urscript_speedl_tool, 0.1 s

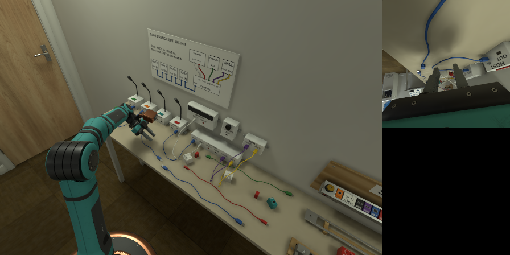R -208 813 837, 70 69 -20, 29 -1 96, 33. Base. Camera 880, 3 65 76, 100 -5 0

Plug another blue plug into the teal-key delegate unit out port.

speedl(in_tool([-0.086, -0.110, 0.089, 0.54, -0.01, 0.51]), a=5)
rq_move(179)
set_base([0.000, 0.000, 0.00])
